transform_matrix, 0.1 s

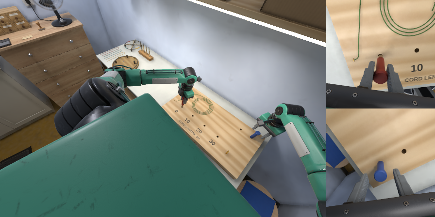R 708 -26 110, 0 0 -100, 25 97 0, 50. L 521 398 112, -1 0 -100, -25 -97 0, 24. Base. Camera 99 60 779, 34 45 -82, 80 -60 0
right matrix: -0.969 0.248 -0.003 0.708 0.248 0.969 -0.002 -0.026 0.002 -0.002 -1.000 0.110; gripper: 0.050
left matrix: 0.968 -0.250 -0.006 0.521 -0.250 -0.968 0.004 0.398 -0.007 -0.002 -1.000 0.112; gripper: 0.024
base: 0.000 0.000 0.000

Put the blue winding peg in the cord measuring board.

right matrix: -0.969 0.248 -0.001 0.707 0.248 0.969 -0.001 -0.026 0.001 -0.002 -1.000 0.089
left matrix: 0.968 -0.250 -0.005 0.520 -0.250 -0.968 0.004 0.399 -0.006 -0.003 -1.000 0.107; gripper: 0.000
